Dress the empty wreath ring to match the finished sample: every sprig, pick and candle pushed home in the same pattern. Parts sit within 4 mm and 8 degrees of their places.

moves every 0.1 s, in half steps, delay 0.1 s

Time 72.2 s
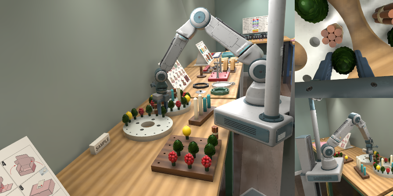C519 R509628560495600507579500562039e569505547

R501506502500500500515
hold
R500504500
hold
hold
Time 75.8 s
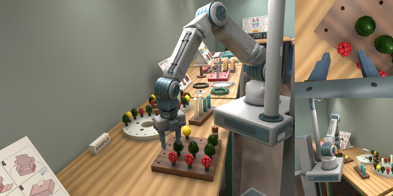C519 R510614440497600509594500534051e564504482

hold
R503516501
R505534497
R505554497
R502562499e477532489
R501558502e477530494
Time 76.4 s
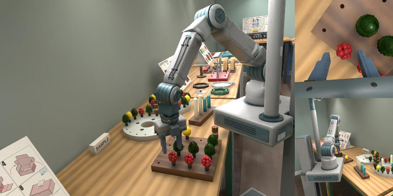C519 R510622439497600509594500534051e561509479

R500544500
R502522499
hold
hold
R501500502498500501460
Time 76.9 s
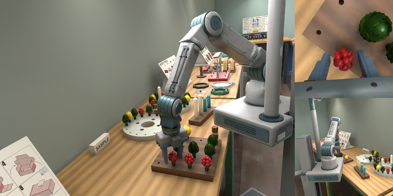C519 R510630439497600509594500534051e559512478

R500500500500500500460
R500500500500500500460
R500500500500500500490
R501498502500500500490
R501498502500500500490
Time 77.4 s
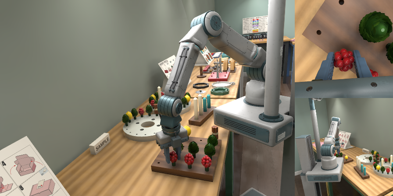C519 R510630439497600508594500534034e559512478

hold
R500500500
hold
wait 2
R500482500
R500462500
